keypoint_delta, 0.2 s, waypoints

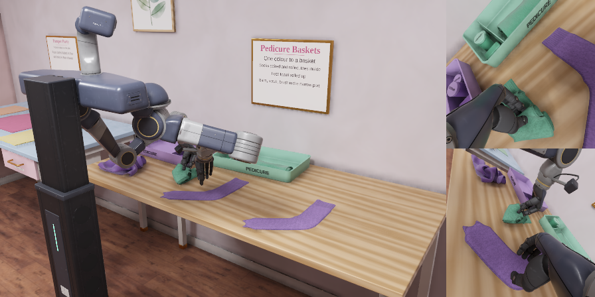R -106 664 1553, 0 100 1, -13 -1 99, 35, tips 15 22 124, 21 72 125, 4 71 125, -12 71 121, -28 74 109. L -187 693 1760, -28 90 -33, -65 -43 -63, 2, tips 14 -37 125, 21 -55 127, 4 -54 126, -12 -46 121, -28 -49 109. Base. Camera 751, -1 32 95, 100 2 0

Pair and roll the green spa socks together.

R500500500500500496499500504t500500500i501501500m500501500r500500500l500500500 L505509509502498494495495489t504474489i499516493m500508496r500501500l501499500 B500500500
